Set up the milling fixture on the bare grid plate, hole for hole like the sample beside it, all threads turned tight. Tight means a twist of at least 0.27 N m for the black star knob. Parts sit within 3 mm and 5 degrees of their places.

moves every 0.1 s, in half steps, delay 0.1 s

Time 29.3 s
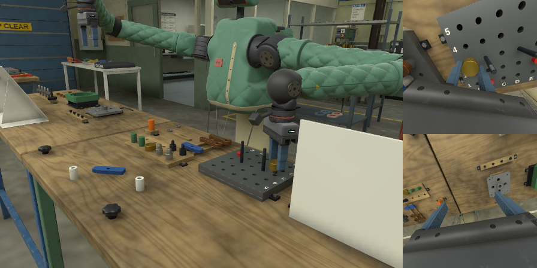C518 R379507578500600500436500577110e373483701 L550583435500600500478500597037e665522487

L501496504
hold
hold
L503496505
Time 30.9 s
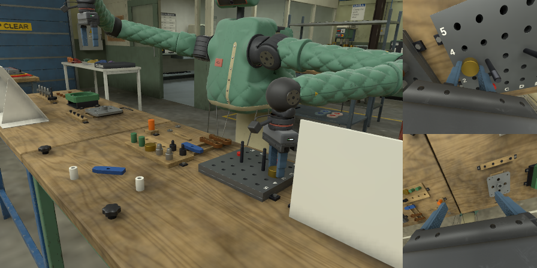C518 R379507578500600500436500577110e373483701 L550587435500600500478500597037e665521487

L501494502
hold
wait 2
L501496502500500500510
L501496502500500500507
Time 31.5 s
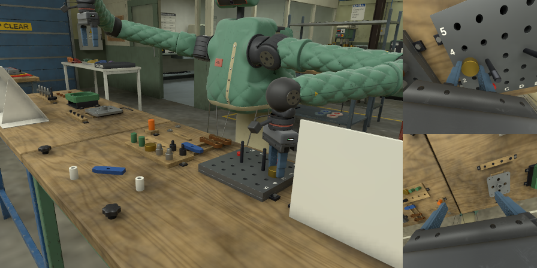C518 R379507578500600500436500577110e373483701 L550587435500600500478500597037e665521487

hold
hold
L503494505
L503482505
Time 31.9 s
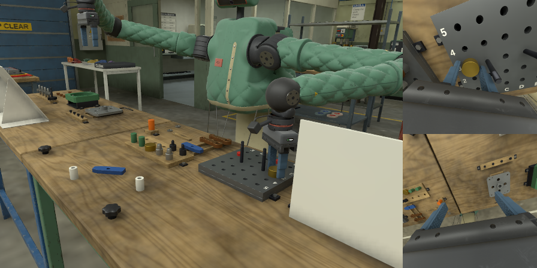C518 R379507578500600500436500577110e373483701 L549587435500600500478500597044e665521487

L501464504
L501432504
L500408506
L493400509
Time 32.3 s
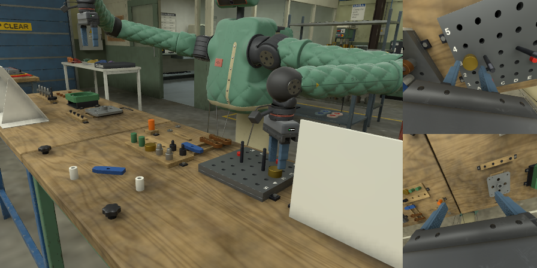C518 R379507578500600500436500577110e373483701 L549576436500600500478500597044e665522487

L482408514500502500506
L457434530
L430456545
L409480558e421330462
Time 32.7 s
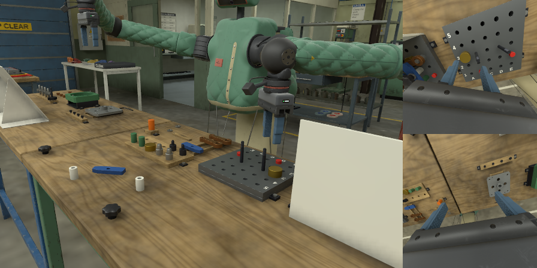C518 R379507578500600500436500577110e373483701 L541562440500600500478500598050e660505483

L401496564e402344463
L399508564
L398508563499500502500
L397510565
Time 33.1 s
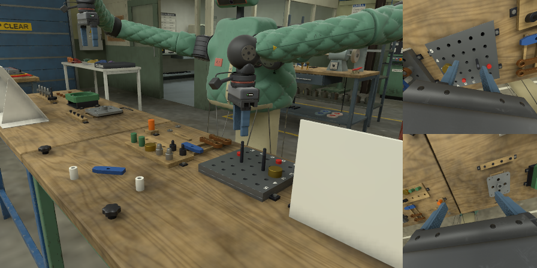C518 R379507578500600500436500577110e373483701 L520563451501600500478500598050e641478476

L397508565
L397508565
L398510563e366448482
L395510564e361458484
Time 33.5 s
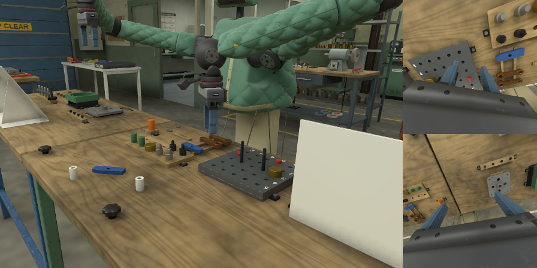C518 R379507578500600500436500577110e373483701 L498565464501600500478501598050e616463472

L398510561e364468489
L398508563
L399510564
L400514562
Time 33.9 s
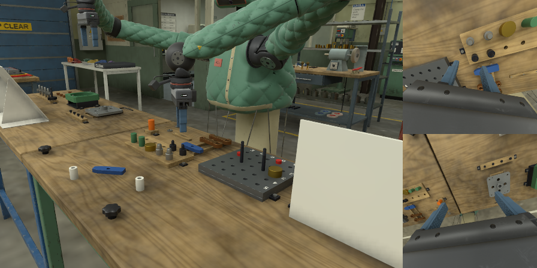C518 R379507578500600500436500577110e373483701 L477568475501600500478500598050e591455471

L402524560
L410544556
L420562550
L447574533
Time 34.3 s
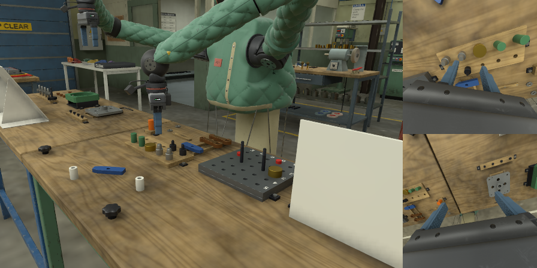C518 R379507579500600500436500577110e373483701 L458576486501600500478500598050e566455472

L472574517
L494560507
L501538502
L504514499
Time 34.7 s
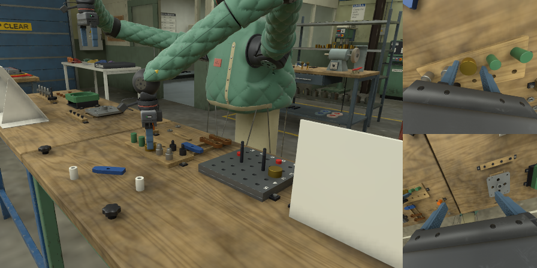C518 R379507578500600500436500577110e373483701 L454589488500600500478500598050e557460472

hold
L502498499
hold
hold
